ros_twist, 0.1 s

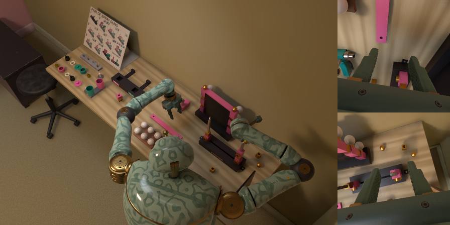R 466 -242 332, 48 -23 -85, -44 -90 0, 46. L 593 179 147, -15 -27 -95, 87 -49 0, 52. Base. Camera -411 -201 1641, 54 23 -81, 35 -94 -3

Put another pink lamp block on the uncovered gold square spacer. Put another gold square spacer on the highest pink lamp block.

right_twist: {linear: {x: 0.142, y: -0.129, z: -0.012}, angular: {x: 0.15, y: 0.33, z: -0.06}}
right_gripper: {position: 0.043}
left_twist: {linear: {x: 0.022, y: 0.244, z: -0.014}, angular: {x: 0.44, y: -0.27, z: -0.14}}
left_gripper: {position: 0.057}
cmd_vel: {linear: {x: 0.000, y: 0.000}, angular: {z: 0.00}}
